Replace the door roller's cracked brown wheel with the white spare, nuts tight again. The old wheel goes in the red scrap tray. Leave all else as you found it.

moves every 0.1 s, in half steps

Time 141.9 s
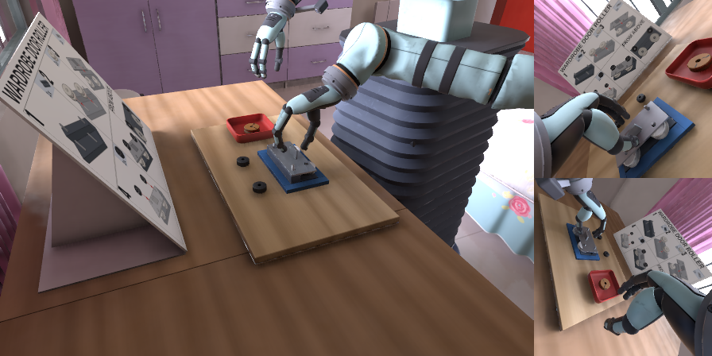C534 R500569454499600500438500422044t512511605i520568605m505568605e476511535 L510584397483598492592519534032t512483604i520439606m505439606e605547372

L487464485500498500500
L474472465503488497500
L459484446508476494500
L449492438509466492500e444490507
L449500438510458490500
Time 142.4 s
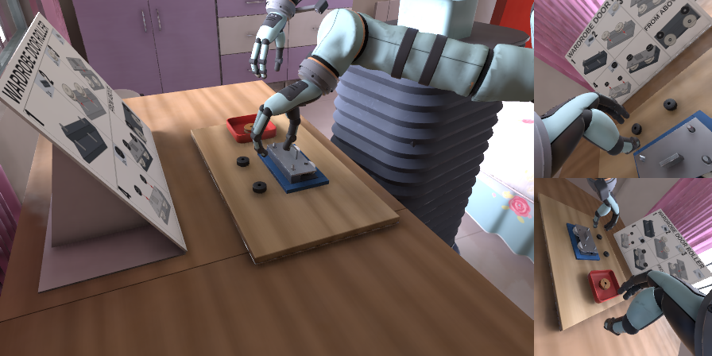C534 R500569454499600500438500422044t512511605i520568605m505568605e476511535 L500580384490599495584511553034t512484604i520438606m505437606e596544372

L461512452511454488500
L475522469508456488500
L489526486505466491500
L499524498503476495500
L501516502500488497500
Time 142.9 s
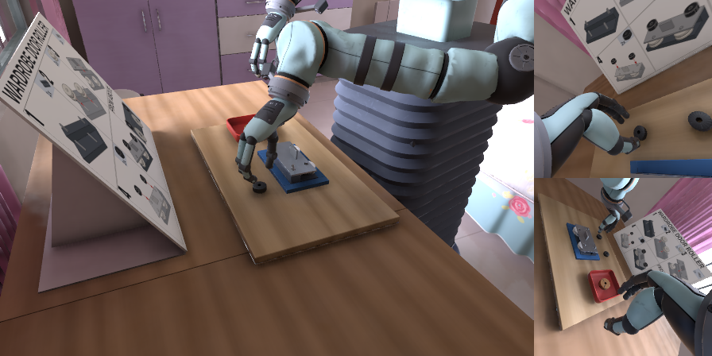C534 R499569455499600500438500422044t512511605i520568605m505568605e476511535 L495586378500600500564500577034t512484604i520438606m505437606e584546380

L501506502499496498500
hold
hold
L501508502
L501518502
